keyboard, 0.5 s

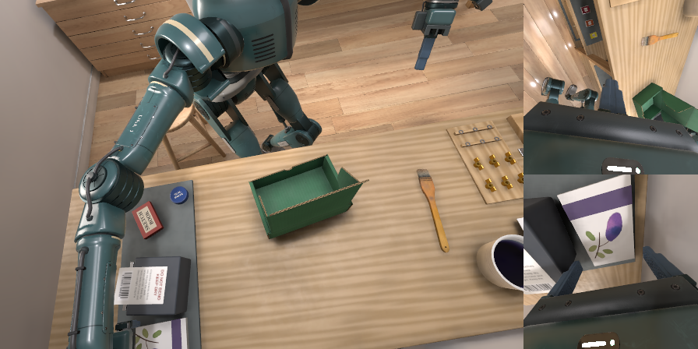R -318 606 -136, -24 97 -5, 18 0 -98, 106. L 358 522 514, -7 87 -49, -30 -49 -82, 0. Base. Camera 680, -8 91 40, 100 9 0

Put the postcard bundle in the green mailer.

R> a1 f44
